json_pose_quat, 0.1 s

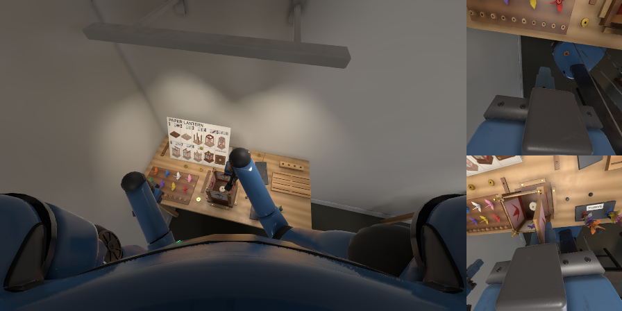R 410 -4 280, 12 8 -99, -20 -97 -10, 8. L 319 360 217, 0 1 -100, -28 -96 0, 0. Base. Camera 99 1 965, 54 0 -84, 0 -100 0
{"right": {"position": [0.410, -0.004, 0.280], "rotation": [0.047, -0.992, 0.102, -0.056], "gripper": 0.008}, "left": {"position": [0.319, 0.360, 0.217], "rotation": [0.003, -0.990, 0.139, 0.001], "gripper": 0.000}, "base": [0.000, 0.000, 0.000]}

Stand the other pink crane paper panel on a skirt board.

{"right": {"position": [0.414, 0.003, 0.262], "rotation": [0.030, -0.993, 0.112, -0.028], "gripper": 0.000}}
